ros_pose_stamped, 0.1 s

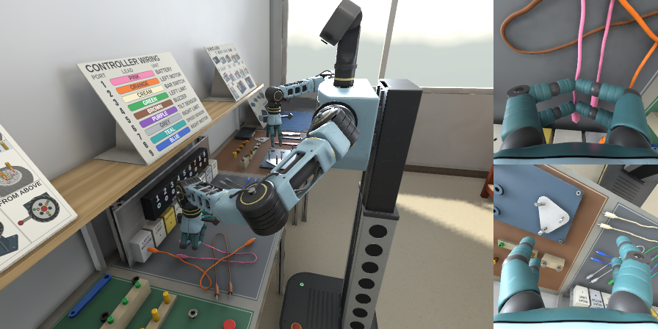R 335 -326 178, 0 0 -100, -39 92 0, 112, tips 19 -66 131, 19 66 131, -19 66 131, -19 -66 131. L 479 306 25, 6 1 -100, -14 99 0, 0, tips 19 6 109, 19 -7 109, -19 -7 109, -19 7 109. Base. Camera 94 920 660, 27 -86 -44, -96 -28 -4
right_pose: {position: {x: 0.3348, y: -0.3264, z: 0.1783}, orientation: {x: -0.200, y: 0.980, z: 0.001, w: 0.000}}
right_gripper: {position: 0.1117}
right_thumb: {thumb_x: 0.0186, thumb_y: -0.0660, thumb_z: 0.1311}
right_index: {index_x: 0.0186, index_y: 0.0660, index_z: 0.1311}
right_middle: {middle_x: -0.0186, middle_y: 0.0660, middle_z: 0.1311}
right_ring: {ring_x: -0.0186, ring_y: -0.0660, ring_z: 0.1311}
left_pose: {position: {x: 0.4789, y: 0.3060, z: 0.0247}, orientation: {x: -0.071, y: 0.997, z: 0.004, w: 0.029}}
left_gripper: {position: 0.0000}
left_thumb: {thumb_x: 0.0186, thumb_y: 0.0057, thumb_z: 0.1093}
left_index: {index_x: 0.0186, index_y: -0.0066, index_z: 0.1094}
left_middle: {middle_x: -0.0186, middle_y: -0.0075, middle_z: 0.1091}
left_ring: {ring_x: -0.0186, ring_y: 0.0072, ring_z: 0.1093}
base: {forward: 0.0000, left: 0.0000, turn_left: 0.000}

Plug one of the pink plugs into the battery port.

right_pose: {position: {x: 0.3351, y: -0.3264, z: 0.1782}, orientation: {x: -0.200, y: 0.980, z: 0.000, w: 0.001}}
right_thumb: {thumb_x: 0.0186, thumb_y: -0.0658, thumb_z: 0.1312}
right_index: {index_x: 0.0186, index_y: 0.0657, index_z: 0.1312}
right_middle: {middle_x: -0.0186, middle_y: 0.0657, middle_z: 0.1312}
right_ring: {ring_x: -0.0186, ring_y: -0.0657, ring_z: 0.1312}
left_pose: {position: {x: 0.4625, y: 0.3003, z: 0.0466}, orientation: {x: -0.051, y: 0.998, z: 0.004, w: 0.020}}
left_thumb: {thumb_x: 0.0186, thumb_y: -0.0022, thumb_z: 0.1033}
left_index: {index_x: 0.0186, index_y: 0.0064, index_z: 0.0989}
left_middle: {middle_x: -0.0186, middle_y: 0.0040, middle_z: 0.0996}
left_ring: {ring_x: -0.0186, ring_y: -0.0053, ring_z: 0.0993}
